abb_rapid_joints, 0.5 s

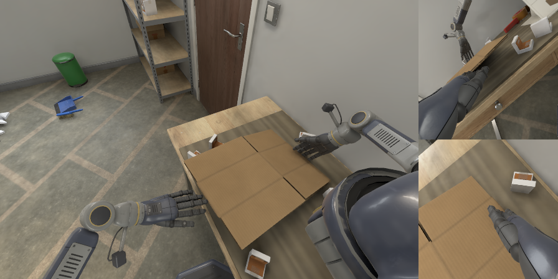R joints 93 76 -104 66 111 -68 30, 373 -484 88, -6 81 -59, 53 -47 -71, 32, tips 55 104 74, 27 140 101, 3 160 93, -19 151 90, -40 123 85. L joints 77 27 -108 105 73 -67 -65, 310 5 57, 0 -29 -96, 5 96 -29, 30, tips 55 -103 75, 26 -141 101, 3 -156 98, -18 -145 97, -40 -123 85. Torso joints 622. Base. Head -20 50. Camera 103 -28 679, 60 -22 -77, -34 -94 0
T_ROB_R: MoveAbsJ [93.3,76.2,-103.8,65.9,110.8,-68.5,30.4], vmax, fine, tool0;
T_ROB_R: g_MoveTo 31.7;
T_ROB_R: Set_thumb [55.5,103.7,74.4];
T_ROB_R: Set_index [26.6,140.3,100.9];
T_ROB_R: Set_middle [3.0,160.4,92.6];
T_ROB_R: Set_ring [-18.6,150.5,89.8];
T_ROB_R: Set_little [-40.1,122.6,85.2];
T_ROB_L: MoveAbsJ [76.6,27.3,-107.7,104.7,73.0,-67.1,-65.1], vmax, fine, tool0;
T_ROB_L: g_MoveTo 29.8;
T_ROB_L: Set_thumb [55.2,-103.5,74.8];
T_ROB_L: Set_index [26.4,-140.5,100.7];
T_ROB_L: Set_middle [3.1,-156.0,98.5];
T_ROB_L: Set_ring [-17.7,-145.3,97.4];
T_ROB_L: Set_little [-40.0,-122.5,84.7];
Set_torso [621.6];
Set_base [0.0,0.0,0.0];
Set_head [-20.0,50.0];

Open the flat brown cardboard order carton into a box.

T_ROB_R: MoveAbsJ [92.3,74.7,-104.0,64.1,112.7,-71.6,29.5], vmax, fine, tool0;
T_ROB_R: g_MoveTo 16.1;
T_ROB_R: Set_index [27.1,143.0,97.2];
T_ROB_R: Set_middle [2.7,142.8,112.4];
T_ROB_R: Set_ring [-19.3,139.4,103.1];
T_ROB_R: Set_little [-40.1,122.6,84.6];
T_ROB_L: MoveAbsJ [75.5,27.4,-107.0,105.4,71.9,-67.5,-63.0], vmax, fine, tool0;
T_ROB_L: g_MoveTo 30.7;
T_ROB_L: Set_thumb [55.3,-103.3,75.2];
T_ROB_L: Set_index [26.4,-143.6,96.7];
T_ROB_L: Set_middle [0.8,-159.3,93.5];
T_ROB_L: Set_little [-40.0,-122.6,84.7];
Set_base [-0.1,0.3,0.0];
Set_head [-20.2,50.0];
